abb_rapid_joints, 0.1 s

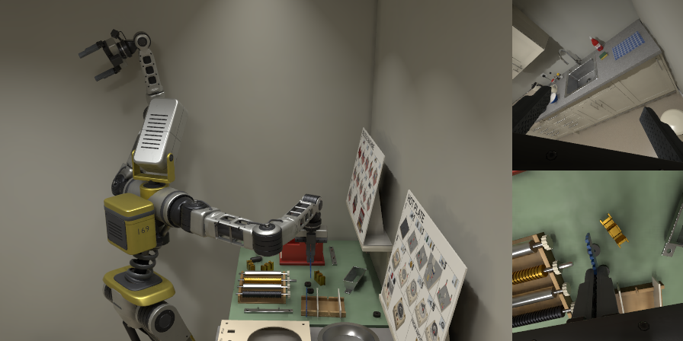R joints 84 85 -80 103 -89 93 -24, 379 -441 972, 2 2 -100, 67 -74 0, 2. L joints 150 -9 11 43 15 104 119, -21 277 1624, -78 47 -42, 59 31 -75, 110. Torso joints 407. Base. Camera -906 -1544 1806, 65 70 -29, 73 -68 -1
T_ROB_R: MoveAbsJ [84.3,84.9,-80.3,103.3,-88.8,92.6,-23.7], vmax, fine, tool0;
T_ROB_R: g_MoveTo 1.8;
T_ROB_L: MoveAbsJ [150.0,-9.0,11.4,42.6,14.5,104.2,119.5], vmax, fine, tool0;
T_ROB_L: g_MoveTo 110.0;
Set_torso [407.4];
Set_base [0.0,0.0,0.0];

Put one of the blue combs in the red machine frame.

T_ROB_R: MoveAbsJ [88.0,77.2,-81.9,105.0,-88.0,93.8,-14.6], vmax, fine, tool0;
T_ROB_R: g_MoveTo 0.4;
T_ROB_L: MoveAbsJ [149.6,-9.0,11.4,43.4,14.5,103.8,119.4], vmax, fine, tool0;
Set_torso [408.7];
Set_base [-0.1,0.0,0.0];
